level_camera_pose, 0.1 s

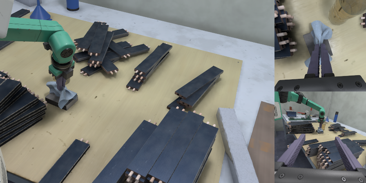R 126 463 282, -54 7 84, 84 -4 55, 80. L -232 680 878, -16 94 31, 63 -14 76, 3. Camera 755, 5 61 79, 100 -8 0
R531616320446507584584496555080 L442670469484594531563486576003

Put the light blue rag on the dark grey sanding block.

L442675469484594531564486576006
